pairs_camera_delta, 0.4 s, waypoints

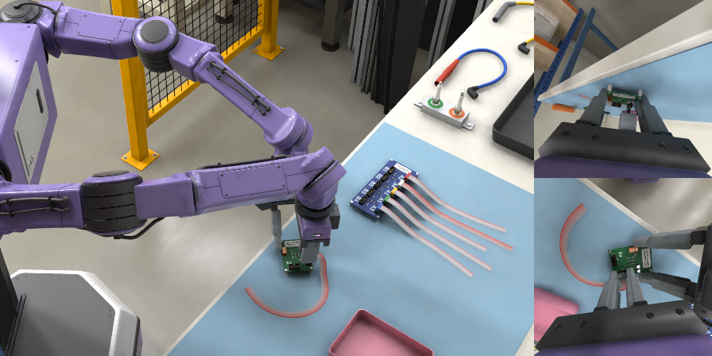R 76 136 1450, -4 68 73, -12 -73 68, 16. L 53 121 1494, 6 100 4, 99 -6 11, 54. Camera 1195, 4 -68 -73

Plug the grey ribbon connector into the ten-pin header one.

R: position x=+1 y=+6 z=+7 rotation rx=+0.0 ry=-0.1 rz=-0.2 grip=-16 | L: position x=-1 y=+0 z=+0 rotation rx=+0.1 ry=+0.1 rz=+0.1 grip=-10
